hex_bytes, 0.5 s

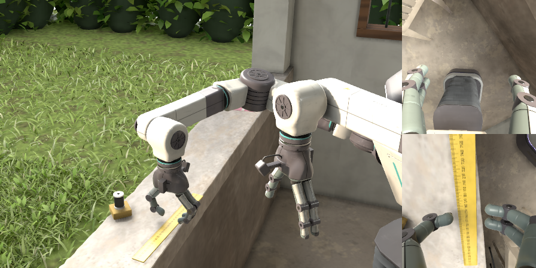R -76 731 1020, 1 100 -1, 90 -1 -44, 45, tips 0 -32 129, 12 31 130, -12 31 130. L 178 567 819, 0 100 0, -40 0 92, 126, tips 0 75 145, 12 -74 147, -12 -74 147. Camera 752, 0 43 90, 100 0 0

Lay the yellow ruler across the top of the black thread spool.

8017F28EB7EC7EF800A31800800800800800800800800800800800800800800800000800800800800800800800800800
